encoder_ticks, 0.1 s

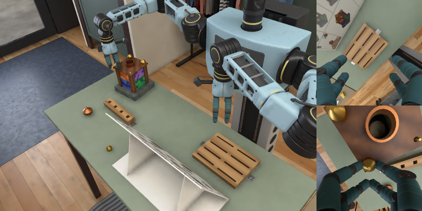R joints 76 113 -80 105 -86 85 101, 292 -574 164, 2 0 -100, 33 94 0, 18, tips 18 -17 131, 19 17 131, -19 6 127, -19 -5 127. L joints 98 29 -75 135 -71 98 -33, 252 51 251, 0 0 -100, -78 -63 0, 79, tips 19 48 131, 19 -48 131, -19 -48 131, -19 48 131. Torso joints 730. Base. Camera 802 453 895, -44 -60 -67, -75 65 -10
2918,3338,1140,3238,1075,3019,3197,18,18,-17,131,19,17,131,-19,6,127,-19,-5,127,3163,2381,1193,3587,1235,3163,1672,79,19,48,131,19,-48,131,-19,-48,131,-19,48,131,730,0,0,2048

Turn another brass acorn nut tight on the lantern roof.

2914,3338,1144,3237,1076,3021,3253,3,18,-3,125,19,-6,121,-19,-3,122,-19,3,122,3163,2382,1193,3588,1235,3163,1671,80,19,48,131,19,-48,131,-19,-49,131,-19,49,131,730,0,0,2048
